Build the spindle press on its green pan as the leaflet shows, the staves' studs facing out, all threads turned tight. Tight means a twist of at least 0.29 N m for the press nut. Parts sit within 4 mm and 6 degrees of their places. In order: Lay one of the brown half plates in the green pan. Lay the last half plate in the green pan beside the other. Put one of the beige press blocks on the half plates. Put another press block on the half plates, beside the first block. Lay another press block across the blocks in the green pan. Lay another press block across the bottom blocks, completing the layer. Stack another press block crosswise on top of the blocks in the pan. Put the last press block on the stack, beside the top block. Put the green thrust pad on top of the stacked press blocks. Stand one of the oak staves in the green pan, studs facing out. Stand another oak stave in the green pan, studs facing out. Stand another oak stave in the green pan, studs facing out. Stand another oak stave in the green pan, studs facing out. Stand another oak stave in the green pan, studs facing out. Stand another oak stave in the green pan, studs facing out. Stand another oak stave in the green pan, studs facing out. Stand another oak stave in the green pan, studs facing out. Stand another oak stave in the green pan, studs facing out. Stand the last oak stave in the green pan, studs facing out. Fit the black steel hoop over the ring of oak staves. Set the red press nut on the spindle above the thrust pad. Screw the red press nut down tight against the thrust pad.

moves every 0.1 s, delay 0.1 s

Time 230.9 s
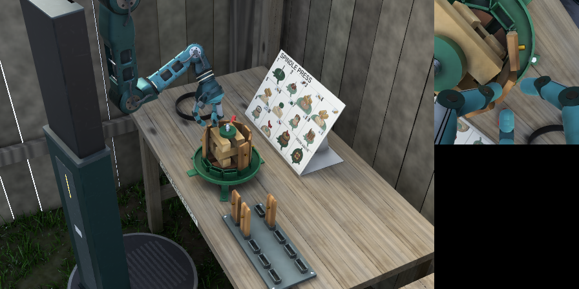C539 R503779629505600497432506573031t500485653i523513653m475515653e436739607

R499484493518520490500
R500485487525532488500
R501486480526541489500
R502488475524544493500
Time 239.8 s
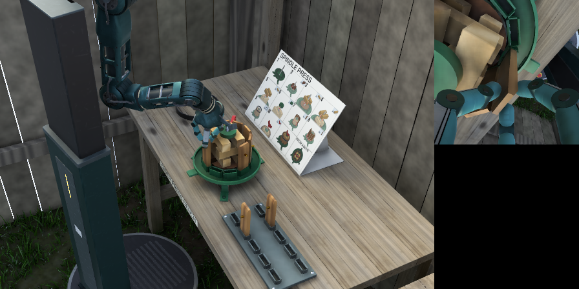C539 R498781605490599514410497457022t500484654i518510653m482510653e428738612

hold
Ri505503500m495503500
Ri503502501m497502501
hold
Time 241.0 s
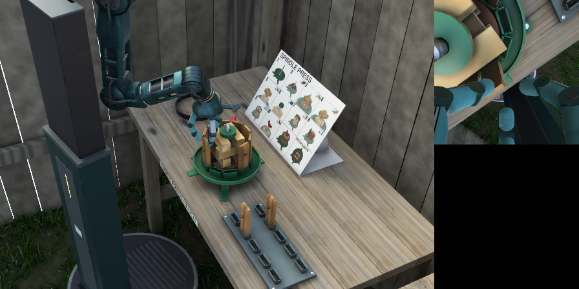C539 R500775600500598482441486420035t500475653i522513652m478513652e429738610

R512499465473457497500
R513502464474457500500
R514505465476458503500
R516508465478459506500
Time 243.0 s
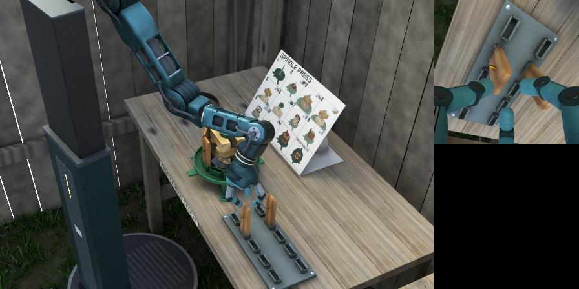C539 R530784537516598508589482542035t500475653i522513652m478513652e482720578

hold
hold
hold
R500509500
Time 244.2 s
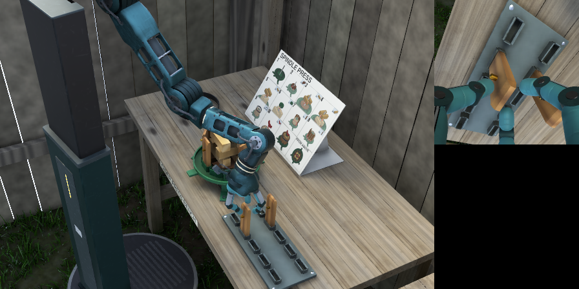C539 R530791537516599507589483542035t500475653i522513652m478513652e483719577

hold
Rt500504502
Rt500508499i496498500m504498500
Rt500509498i496497500m505497500
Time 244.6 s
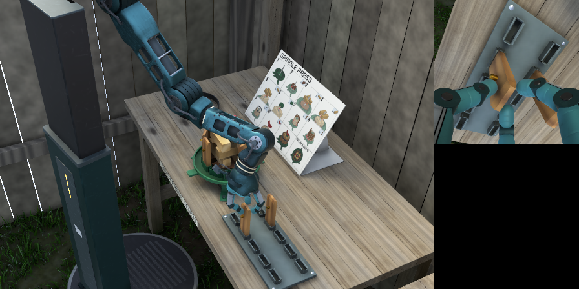C539 R530791537516599507589483542027t500479655i519511653m481511653e483719577

Rt500508498i495497500
Rt500507498i495497499m505497499
Rt500510497i494497499m506496498
Rt500512495i493496497m507496497
Rt500513494i492496497m508495497
Rt500515492i492495496m508495496
hold
R500498500
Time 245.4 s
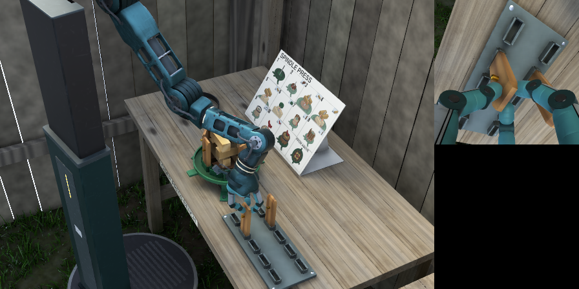C539 R530791537516599507589483542017t500485654i516509654m484509654e483719577

R500490500
R500482501500499500500
R499479504499495500500
R498480510499489501500
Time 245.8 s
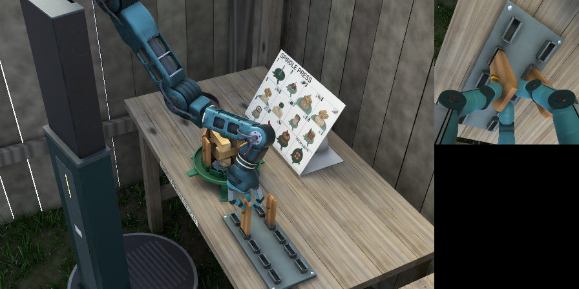C539 R530786538516599507589483543017t500485653i516509654m485509654e482720578

R495483528500480502500
R494486547501473504500
R491489559501467504500
R491489562501463502500
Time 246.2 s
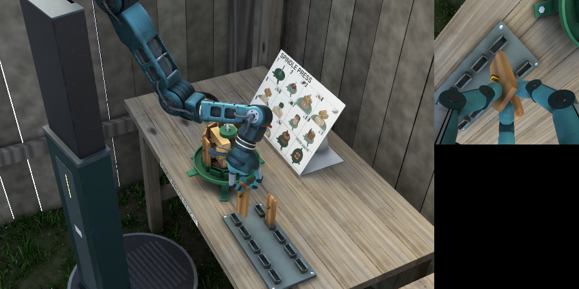C539 R528779552509599511571486569017t500485653i516509654m485509654e478726586

R489489562501462501500
R488489560501464500500
R488491555501466499500
R489492548501469498500
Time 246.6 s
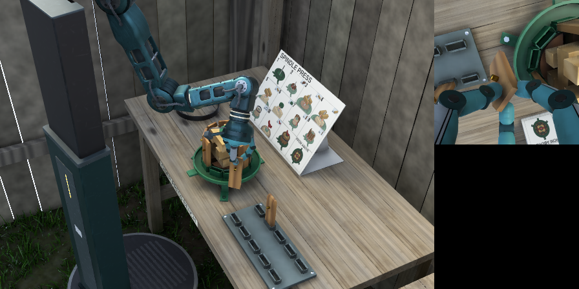C539 R523775578501599514525487596017t500485653i516509654m485509654e466734600

R491495537501474498500
R494498526501480498500
R497500514501489499500
hold
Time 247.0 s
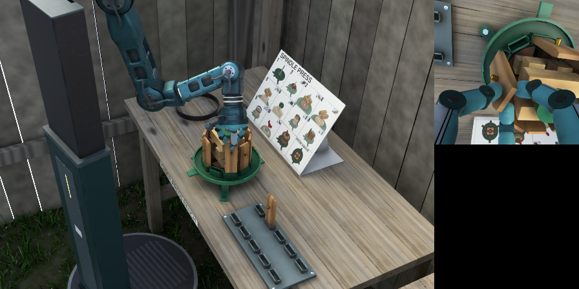C539 R519773593499599514489486598017t500485653i516509654m485509654e457737607

R501500500501500500500
hold
hold
R501501502502500500500
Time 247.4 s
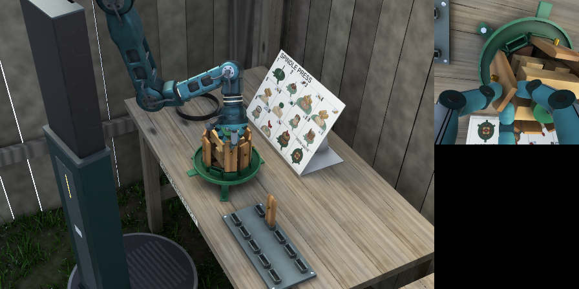C539 R519773593498599515489485598017t500485653i516509654m485509654e456737607

R502502504503499501500
R501503504
R500503503
R500504501
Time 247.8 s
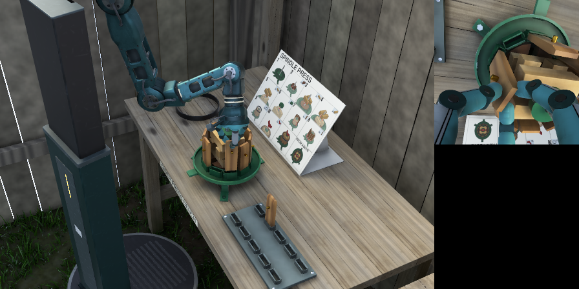C539 R519774595497598517488482598017t500485653i516509654m485509654e457737607

R500505500
R499506500
R499507500
R500506500
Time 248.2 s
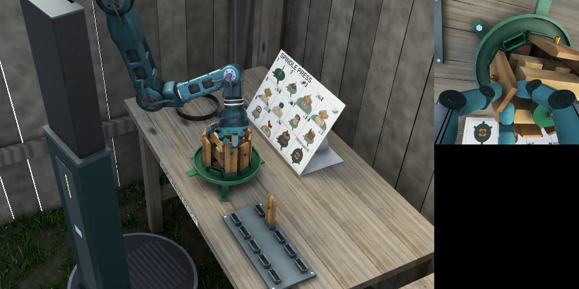C539 R519776595497598517488483598017t500485653i516509654m485509654e456737607

R500505500
hold
hold
hold
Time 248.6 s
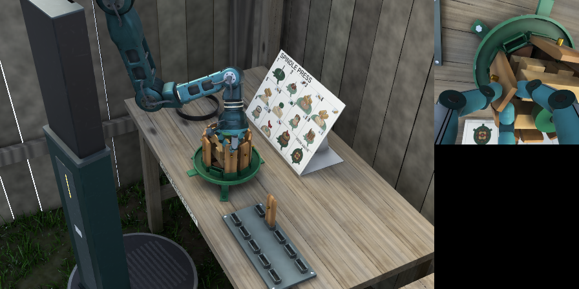C539 R519778595497598517488482598017t500485653i516509654m485509654e456737607

Rt500496499
hold
Rt500496499i494496497m506496497
Rt500496499i501499500m500499500
Rt500496499i505500502m496500502
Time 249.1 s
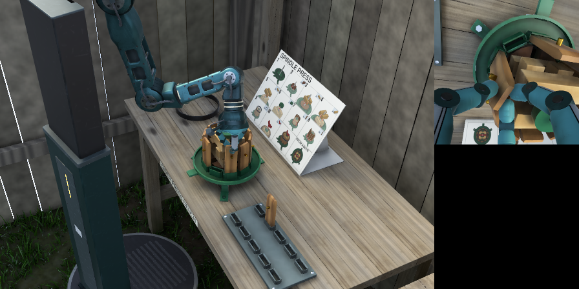C539 R519778595497598517488483598013t500479653i510506651m490506651e455737607

Rt500495498i498499499m501499499
Rt500494500
Rt500498500
Rt500500501
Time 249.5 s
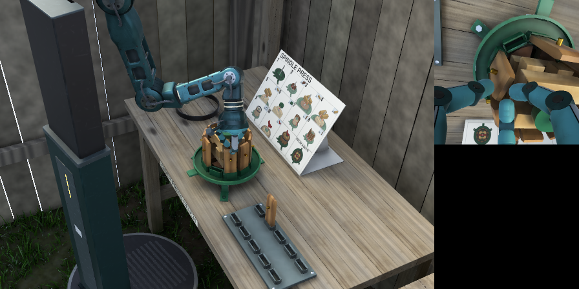C539 R519778595497598517488483598016t500474652i510506651m490506651e456737607

hold
Rt500501500
Rt500501500
hold
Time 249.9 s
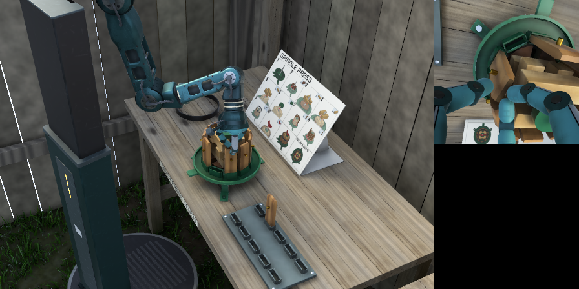C539 R519778595497598517488483598014t500474653i508505651m491505650e456737607

hold
hold
hold
hold
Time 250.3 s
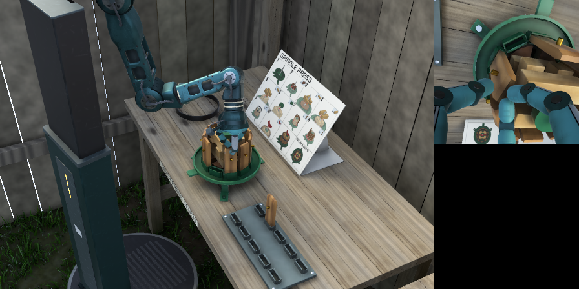C539 R519778595497598517488483598014t500474653i508505651m491505650e456737607

hold
hold
R500494500502506498500t500504500i509505502m491505502
R500488499505514496500t500501500i514508502m487507502
